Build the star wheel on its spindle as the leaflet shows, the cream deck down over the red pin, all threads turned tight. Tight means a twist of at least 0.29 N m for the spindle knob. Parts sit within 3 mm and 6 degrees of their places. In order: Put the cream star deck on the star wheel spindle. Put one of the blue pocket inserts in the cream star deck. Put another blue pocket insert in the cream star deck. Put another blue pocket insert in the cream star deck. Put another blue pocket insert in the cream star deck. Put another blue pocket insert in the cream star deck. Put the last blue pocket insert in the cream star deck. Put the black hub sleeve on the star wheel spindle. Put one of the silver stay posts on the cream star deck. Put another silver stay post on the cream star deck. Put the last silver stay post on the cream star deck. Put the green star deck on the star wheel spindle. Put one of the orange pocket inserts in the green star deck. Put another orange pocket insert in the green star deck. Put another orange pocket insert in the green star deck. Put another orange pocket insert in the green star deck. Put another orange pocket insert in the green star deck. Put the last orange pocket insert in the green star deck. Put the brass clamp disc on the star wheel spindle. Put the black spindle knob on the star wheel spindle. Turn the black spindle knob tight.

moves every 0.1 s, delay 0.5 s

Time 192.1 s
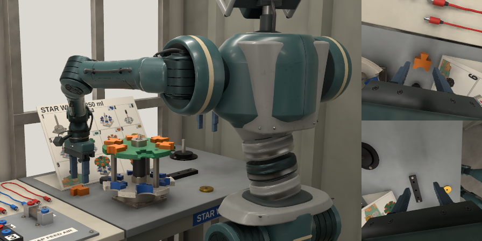C511 R524589686500600500571500430059e595530664 L418622630500600500433500574059e434531566

hold
L500499500500500500477
hold
hold
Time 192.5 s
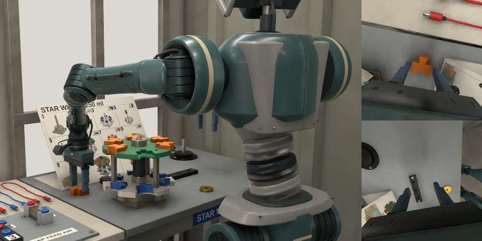C511 R524589686500600500571500430059e595530664 L418628630500600500433500574059e436536567

hold
hold
hold
L500494500
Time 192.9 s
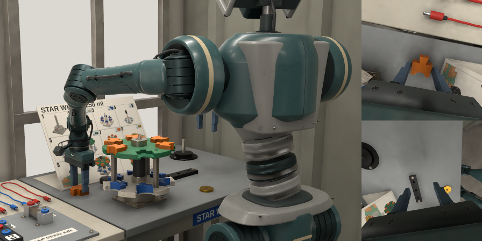C511 R524589686500600500571500430059e595530664 L418628630500600500433500574048e436535567

L500485500
L503471498500503500500
L506458496500507500500
L510446494500511500500
L514439492499514500500
L517436490499517500500e494459480
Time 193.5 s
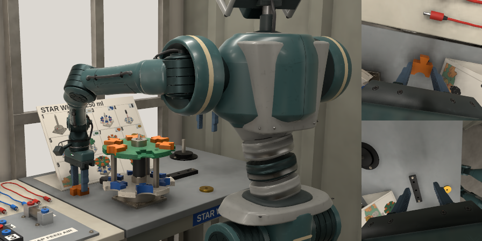C511 R524589686500600500571500430059e595530664 L418626630500600500433500574047e435533567

L518436489499519499500
L521440487499523499500
L526447485500527499500
L532459481500534499500
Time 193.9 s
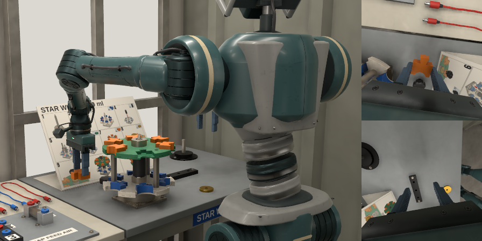C511 R524589686500600500571500430059e595530664 L421608629500600501442499582047e430519559

L538471477499540499500
L542482475499545500500e498489482
L544489474499547500500e499491485
L545494473499548499500e498495486
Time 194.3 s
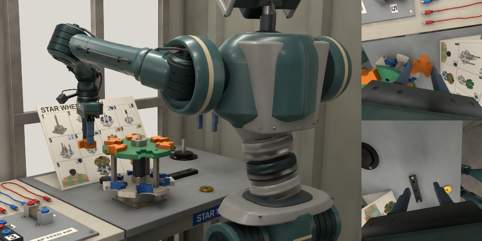C511 R524589686500600500571500430059e595530664 L430582624499600500469500595047e429506550

L544498473499548499500e498499490
L544505473499547499500e498501495
L542514475499544499500e499504502
L535524479500537499500e499508506
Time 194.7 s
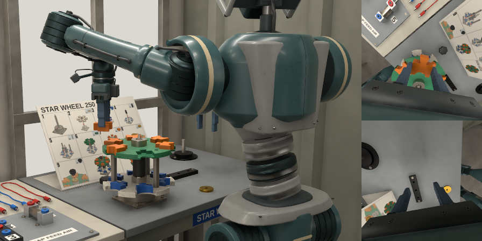C511 R524589686500600500571500430059e595530664 L446571614499600501527500596047e428501542

L526528485500528499500
L515524491500516499500
L506516496500507500500
L502508499
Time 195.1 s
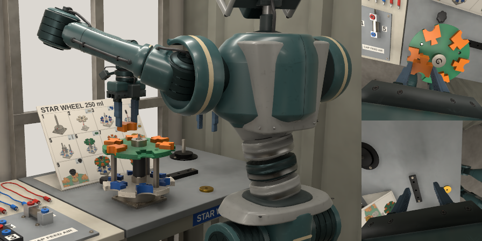C511 R524589686500600500571500430059e595530664 L464571603499600500581501558047e428501539

hold
L500500500
hold
L499500500500500501500
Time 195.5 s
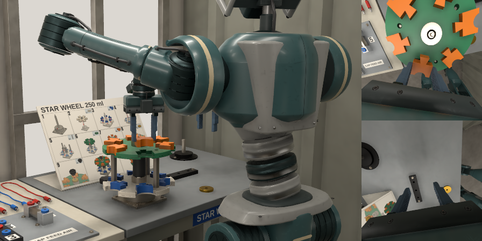C511 R524589686500600500571500430059e595530664 L473580598500600500596500528047e427504542

L499500499498500506500
L500501498497500510500
L500502498498500508500
L500504499
L500503499500499499500
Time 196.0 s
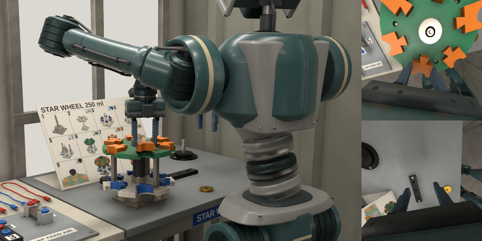C511 R524589686500600500571500430059e595530664 L473583597499600500596501526047e427505543

L501503500500499497500
L501502500502500494500
L500503500503500492500
L499504500502500493500
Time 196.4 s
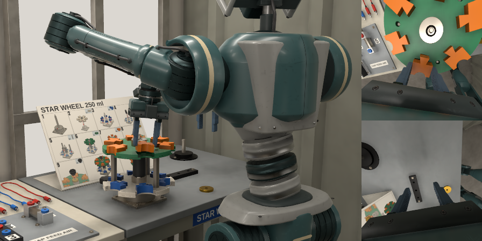C511 R524589686500600500571500430059e595530664 L473584597489599497596511526047e429503548

L499506500
L499506500
hold
L500501500500500500512
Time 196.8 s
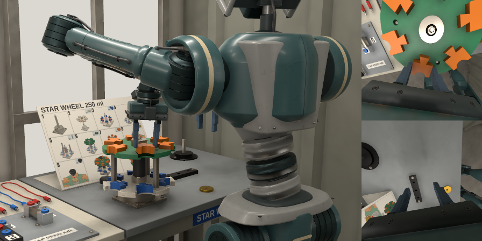C511 R524589686500600500571500430059e595530664 L474585597497600500596503527047e427506544

hold
hold
hold
hold
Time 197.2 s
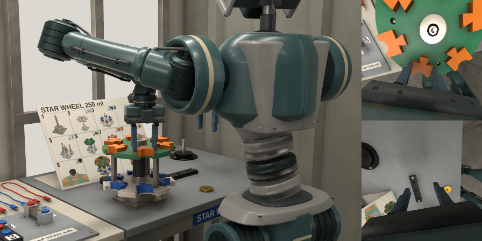C511 R524589686500600500571500430059e595530664 L473587597500600500596500527047e426507543

hold
L501495501
L504488503
L512482511e508488514
L521480521e513483526
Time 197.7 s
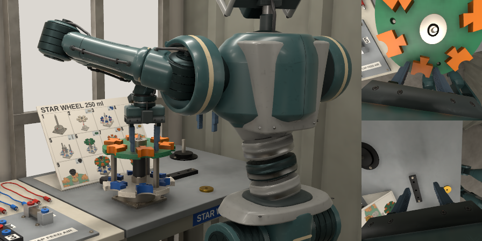C511 R524589686500600500571500430059e595530664 L473587597500600500596500527059e426507543

L533483533
L542488541500501500500
L548496545
L549503546e539501556
L546515543e541509552
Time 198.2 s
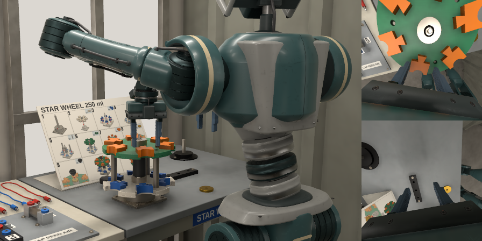C511 R524589686500600500571500430059e595530664 L476582599500600500596500527059e429503548

L542526539e540517546
L536541534e536526539
L530551530
L526558526501501500500
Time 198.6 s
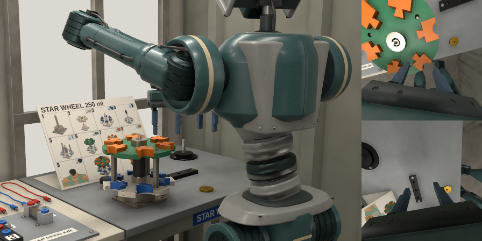C511 R524589686500600500571500430059e595530664 L491577614500600499597501526059e438501566

L523559523
L518555518
L514548514
L508535509
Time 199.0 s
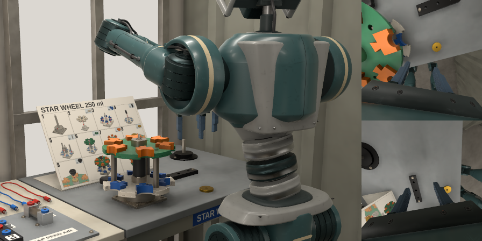C511 R524589686500600500571500430059e595530664 L511590632500600499597500526059e458511589

L503522505
L500510502
hold
hold
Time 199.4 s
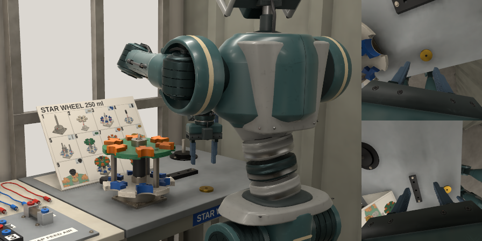C511 R524589686500600500571500430059e595530664 L520613641500600499597500525059e470527597

hold
hold
L500505499
L500511499
